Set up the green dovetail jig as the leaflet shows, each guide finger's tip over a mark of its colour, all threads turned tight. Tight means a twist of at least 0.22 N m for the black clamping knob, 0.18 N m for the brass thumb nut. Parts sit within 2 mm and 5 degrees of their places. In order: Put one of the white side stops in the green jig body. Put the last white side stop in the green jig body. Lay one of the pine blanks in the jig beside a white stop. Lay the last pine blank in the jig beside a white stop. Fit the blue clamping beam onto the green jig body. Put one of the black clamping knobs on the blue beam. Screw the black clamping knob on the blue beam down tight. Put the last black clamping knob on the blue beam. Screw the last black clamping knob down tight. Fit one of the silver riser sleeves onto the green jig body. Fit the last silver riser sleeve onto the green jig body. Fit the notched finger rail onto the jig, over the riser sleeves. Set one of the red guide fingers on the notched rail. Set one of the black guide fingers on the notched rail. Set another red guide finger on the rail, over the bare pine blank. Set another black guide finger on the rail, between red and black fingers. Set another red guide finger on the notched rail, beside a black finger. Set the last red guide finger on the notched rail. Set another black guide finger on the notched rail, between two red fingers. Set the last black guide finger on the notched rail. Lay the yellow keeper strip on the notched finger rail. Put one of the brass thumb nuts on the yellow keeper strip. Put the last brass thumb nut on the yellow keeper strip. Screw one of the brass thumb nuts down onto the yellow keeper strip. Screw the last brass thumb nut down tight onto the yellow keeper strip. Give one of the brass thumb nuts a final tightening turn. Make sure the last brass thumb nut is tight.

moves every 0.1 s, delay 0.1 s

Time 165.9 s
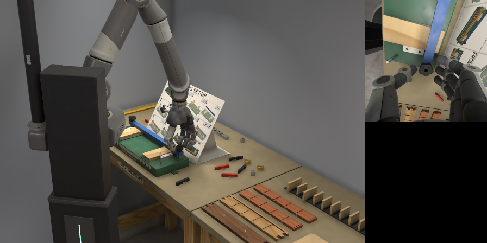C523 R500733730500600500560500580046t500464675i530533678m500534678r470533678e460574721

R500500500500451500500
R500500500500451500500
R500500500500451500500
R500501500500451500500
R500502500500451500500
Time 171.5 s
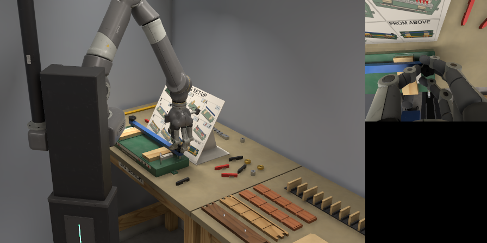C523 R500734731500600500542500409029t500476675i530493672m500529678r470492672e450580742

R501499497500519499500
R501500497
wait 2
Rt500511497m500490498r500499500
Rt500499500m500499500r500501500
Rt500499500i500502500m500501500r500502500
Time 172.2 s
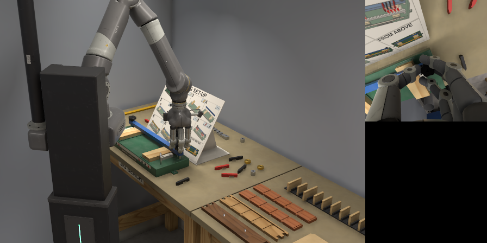C523 R500734731500600500518500402030t500476675i530493672m500529678r470492672e448582747

Rt500498499i500503500m500503500r500504500
Rt500498500i500505501m500504500r500505501
Rt500493500i500515503m500508500r500515503
Rt500486500i500525504m500511500r500524504
Rt500486500i500530504m500506500r500530504
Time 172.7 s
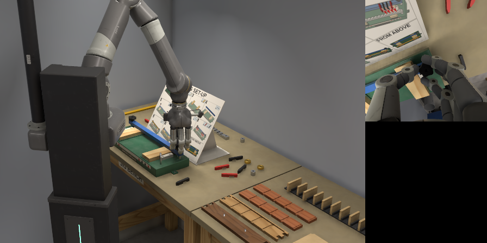C523 R500734730500600500517500401040t500470675i530500673m500534679r470499674e448582746

Rt500494500i500523503m500500499r500524503
Rt500502500m500496499
R502495500500499500500t500506501i500506501m500494500r500507501
R505487499500498500500t500505500m500495500
R515485496500492500500i500502500r500502500
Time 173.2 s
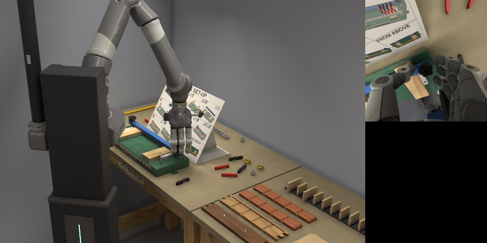C523 R501733730500600500518500402051t500462676i530531678m500536678r470530678e448582746

R529492492500484501500t500502500m500498500
R543499489500479501500
R549503487500475500500
R550505486500474500500
R550505486500474500500
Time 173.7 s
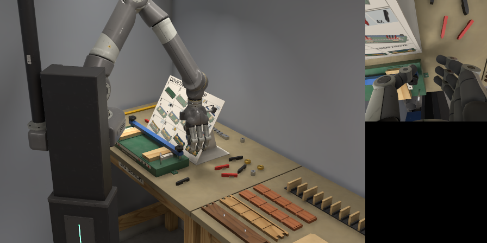C523 R519730726500600500548500412044t500465676i530532678m500533678r470532678e458584742

R551506489500474499500
R551507492501474499500
R549507501501476499500
R546508515500481499500
R540510529500486499500
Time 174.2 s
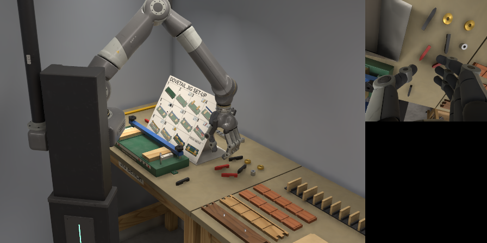C523 R547734721499600500584501446044t500465676i530532678m500533678r470532678e479595736

R534510539500489499500
R528509544500489499500
R522508547500485499500
R517507550501480499500
R513506552501475499500
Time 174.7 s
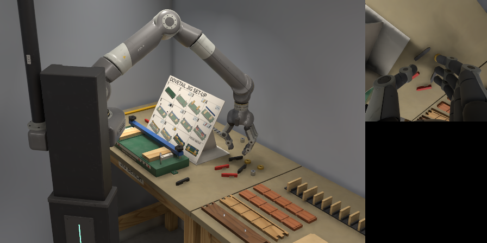C523 R565739742499600499596500471044t500465676i530532678m500533678r470532678e487609742

R510504552501472499500
R508504552500471499500
R507504551500470500500
R507504550501471500500
R507504545501474500500
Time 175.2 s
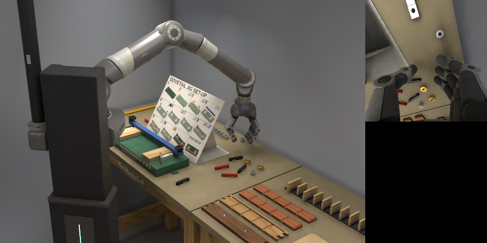C523 R570742771500600499597501524044t500465676i530532678m500533678r470532678e490621748

R505504538501478499500
R504506528501484499500
R503509518501490500500
R502509509500495500500
hold
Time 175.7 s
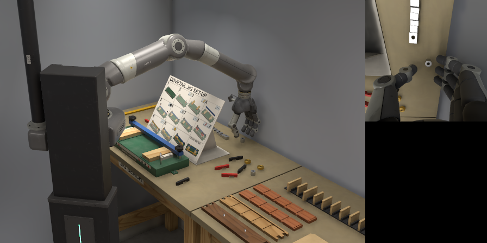C523 R573745790500600500581500558044t500465676i530532678m500533678r470532678e493634751

hold
R500499499501500500500
hold
R500500500
R500503500t500505500i500495500m500495500r500495500
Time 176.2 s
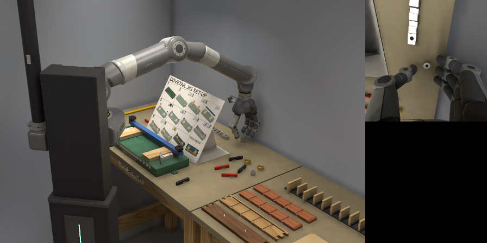C523 R573746790500600500581500559044t500465676i530532678m500533678r470532678e493636751

R501509500
R501512500t500505500i500495500m500495500r500495500
R501511500t500503499i500499500m500499500r500499500
R500508500t500509498i500496499m500496499r500496499
R500506500t500503500i500499500m500499500r500499500
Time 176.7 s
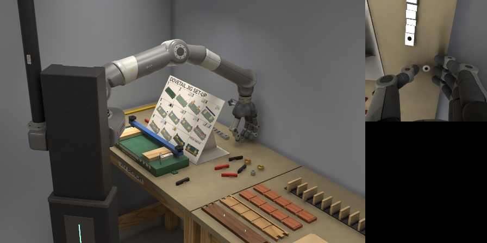C523 R574751791500600500580500559034t500471676i530527678m500528678r470527678e494639751

R500505500t500506498i500497499m500497499r500496499
Rt500497501i500501501m500501501r500501501
Rt500496501
hold
hold
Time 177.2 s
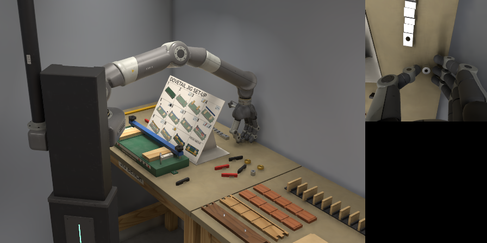C523 R574753791500600500581500559030t500474675i530527678m500527678r470526678e494641751

Rt500504501i500494500m500494500r500494500
hold
Rt500505500i500494500m500494500r500494500
Rt500506500i500494500m500494500r500495500
Rt500505498i500497499m500498499r500497499
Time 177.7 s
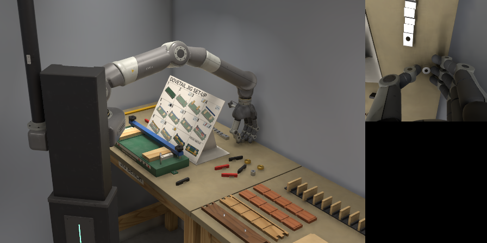C523 R574753791500600500581500559021t500476676i530521679m500521678r470520678e494641751

Rt500512496i500494498m500494498r500494498
Rt500514494i500493497m500492497r500493497
Rt500512496m500491497r500494498
R500498500t500509497m500489496
R500495500t500507498m500487496
